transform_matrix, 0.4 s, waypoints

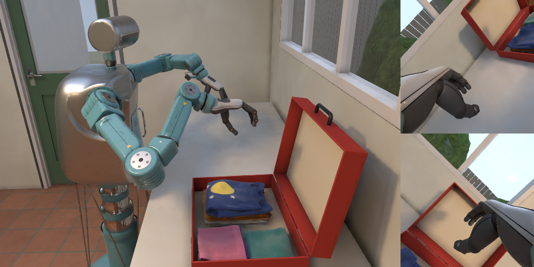R 532 -255 341, 47 0 -88, 88 0 47, 51, tips 15 14 124, 21 80 125, 4 80 126. L 479 200 281, 0 0 -100, -95 31 0, 41, tips 15 -19 124, 21 -75 125, 4 -75 125. Base. Camera 341 -1284 749, 4 92 -38, 100 -6 -5
right matrix: -0.003 0.883 0.469 0.532 1.000 0.003 0.000 -0.255 -0.002 0.469 -0.883 0.341; gripper: 0.051; thumb: 0.015 0.014 0.124; index: 0.021 0.080 0.125; middle: 0.004 0.080 0.126
left matrix: -0.313 -0.950 -0.003 0.479 -0.950 0.313 0.001 0.200 0.000 0.003 -1.000 0.281; gripper: 0.041; thumb: 0.015 -0.019 0.124; index: 0.021 -0.075 0.125; middle: 0.004 -0.075 0.125
base: 0.000 0.000 0.000

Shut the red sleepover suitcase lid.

right matrix: -0.002 0.884 0.468 0.532 1.000 0.002 -0.001 -0.255 -0.002 0.468 -0.884 0.429; gripper: 0.052
left matrix: -0.313 -0.950 -0.003 0.480 -0.950 0.313 0.001 0.199 0.000 0.004 -1.000 0.370
